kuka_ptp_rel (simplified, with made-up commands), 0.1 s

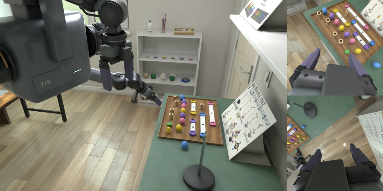R joints 149 4 -108 112 -50 49 -153, 316 55 522, 0 0 -100, 0 -100 0, 94. L joints -57 -3 30 138 16 -58 39, 138 531 168, 23 60 -77, 93 -36 0, 94. Torso joints 687. Base. Camera 766 -411 816, -53 70 -48, 80 59 -1

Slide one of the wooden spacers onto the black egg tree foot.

R: PTP_REL {A1 -0.01, A2 -0.03, A3 0.01, A4 -0.05, A5 0.01, A6 -0.01, A7 0.01}
L: PTP_REL {A1 0.02, A2 0.05, A3 0.12, A4 -0.01, A5 -0.16, A6 -0.04, A7 0.14}
SET_base({forward -25.2, left 18.0, turn_left -3.15})
